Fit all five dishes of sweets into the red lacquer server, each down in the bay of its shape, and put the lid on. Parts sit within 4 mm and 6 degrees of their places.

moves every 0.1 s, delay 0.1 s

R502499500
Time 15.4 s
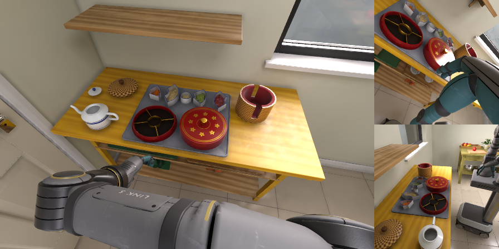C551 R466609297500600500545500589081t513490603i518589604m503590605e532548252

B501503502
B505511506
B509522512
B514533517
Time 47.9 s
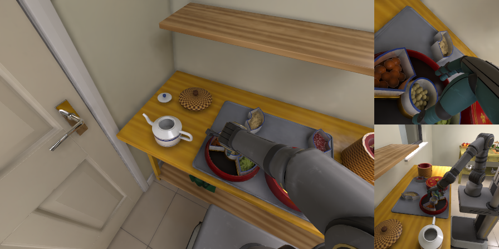C552 R545638333500600500569500572076t512495604i518584606m503584605e547548249

hold
R501500501t500504500i500498500m500497500
R505498504500504501500t500509500i500493500m500492500
R510496509500509501500t500513500i500489500m500487500
R521494519500518500500t500513500i500489500m500488500
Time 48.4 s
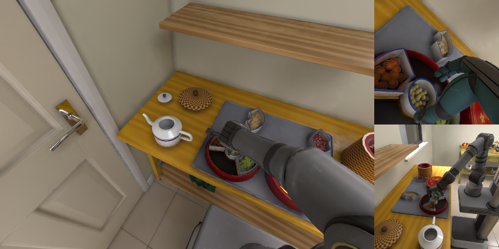C552 R546638334500600499571501570059t513504604i517576606m503575605e547548250

R531494528500527500500t500513500i500489500m500488500
R541496537500536500500t500512500i500489500m500488500
R547498542500542500500t500511500i500489500m500488500
R551499545500545499500t500510500i500488500m500489500
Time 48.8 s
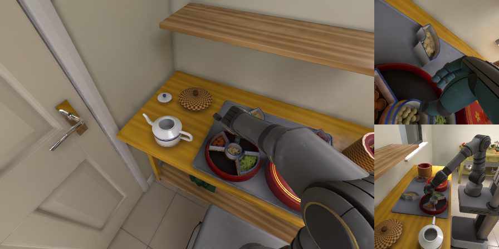C552 R556636344499600499590501544031t512518604i517562606m503560605e544551262

R552500546500546499500t500502500i500496500m500499500
R553500547501546499500t501514496i500489497m501495498
R553501547501546499500t500502500i500497500m500498500
R551504545501544499500t501508498i500493498m500497499
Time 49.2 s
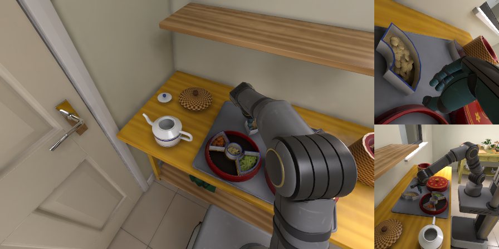C552 R574636359500600499600500491013t513528603i517552605m503554604e543562282

R546507541501540500500t502516494i500488496m500494498
R536510532501532500500t500499500i500499500m500500501
R526511523501523500500t500506498i500496499m500498500
R515509513t499489504i500508503m500503502
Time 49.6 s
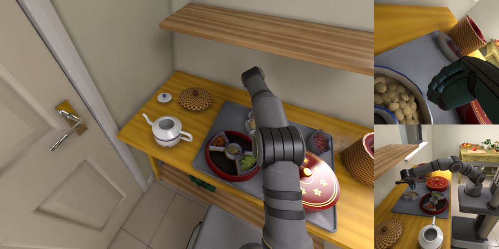C552 R584639368500600499592500460004t513533602i518547604m503552604e549584299

R508505506501507500500
hold
hold
R501500500500500500500
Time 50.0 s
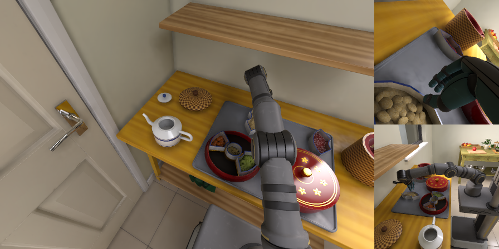C552 R586640370500600500589500455016t513525605i518553606m503554605e551590302

hold
hold
R500501500
R500505500
R500511500
